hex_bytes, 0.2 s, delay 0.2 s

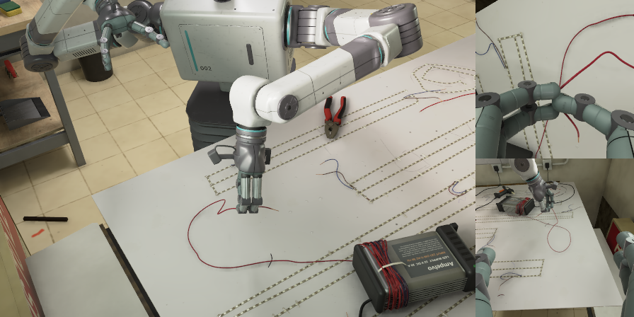R -284 546 1095, 48 37 -79, -86 0 -52, 126, tips 0 -75 146, 12 74 147, -12 74 147. L -41 736 737, -14 92 -38, -23 34 91, 0, tips 0 6 130, 12 -3 131, -12 -3 131. Camera 875, -5 63 78, 100 7 0

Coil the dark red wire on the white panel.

8008008008008008000008008008008008008008008008008838378EA71E7BA98FFFF800800800800800800800800800
